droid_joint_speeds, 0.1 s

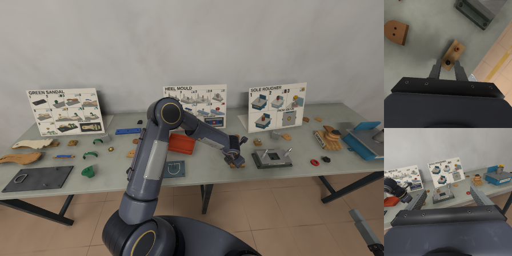R joints 82 -9 -9 135 79 90 36, 275 -412 294, 99 14 -10, 13 -99 -5, 110. L joints -13 57 22 95 115 -35 40, 504 -73 40, 28 -22 -93, -62 -79 0, 32. Torso joints 514. Base. Camera 50 23 710, 67 21 -71, 30 -95 0

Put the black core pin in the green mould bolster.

[0.00, 0.00, 0.00, 0.00, 0.00, 0.00, 0.00, 0.00, 0.01, 0.02, 0.00, -0.02, 0.00, -0.01, -0.02, 1.00, 0.000, 0.000, 0.000, 0.00]
